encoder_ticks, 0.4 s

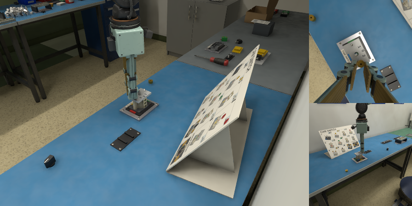R joints -31 34 100 0 45 6, 693 394 102, 1 0 -100, 43 -91 1, 20. Torso joints 46. Base. Camera 865 -277 553, -10 80 -59, 99 12 -1
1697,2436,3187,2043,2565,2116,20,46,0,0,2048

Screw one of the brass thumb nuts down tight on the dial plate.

1695,2439,3184,2049,2565,2528,14,46,0,0,2048
